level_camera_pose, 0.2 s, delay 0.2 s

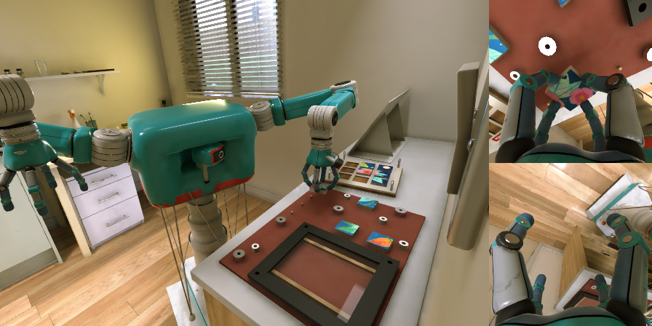R -446 239 469, 0 100 0, 87 -1 49, 120, tips 0 -67 123, 66 0 123, 0 66 123, -66 0 123. L 209 383 697, 0 100 -1, -50 -1 -87, 45, tips 0 29 123, 29 0 123, 0 -29 123, -29 0 123. Base. Camera 472, -3 38 92, 100 8 0
R389560367500600500587499549120t500500500i500500500m500500500r500500500 L552596424500600499450499413045t500500500i500500500m500500500r500500500 B500500500

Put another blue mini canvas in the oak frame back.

R389560367500600500587500549120 L575596441500600499447499415030t500489496i484500494m500516494r516500494
